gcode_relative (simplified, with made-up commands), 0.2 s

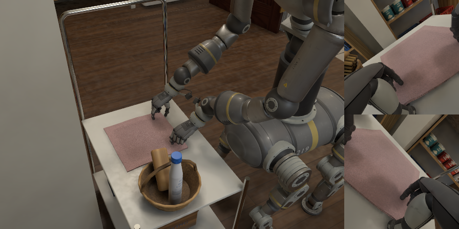R 444 -303 458, 6 -5 -100, 100 2 6, 29, tips 12 10 105, 12 67 105, 6 37 62, -8 33 56, -18 33 50. L 440 -136 458, 5 -17 -98, -100 -1 -5, 30, tips 12 -9 104, 13 -67 105, 5 -37 62, -8 -34 56, -18 -33 51. Camera 902 669 1366, -36 -68 -64, -89 46 2

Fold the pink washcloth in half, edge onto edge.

T1 G91 G1 X2.1 Y0.2 Z0.4 A0.0 B0.8 C0.0 S21.7
T1 M100 (thumb) 0.6 3.8 -0.5
T1 M100 (index) 0.9 -5.1 -0.4
T1 M100 (middle) 0.2 0.0 -1.4
T2 G91 G1 X2.9 Y0.1 Z0.7 A-0.1 B0.7 C0.1 S19.4
T2 M100 (thumb) 0.7 -7.1 -0.6
T2 M100 (index) 0.0 7.5 -0.5
T2 M100 (middle) 0.2 0.1 -1.6
T2 M100 (ring) 0.0 0.0 -2.3
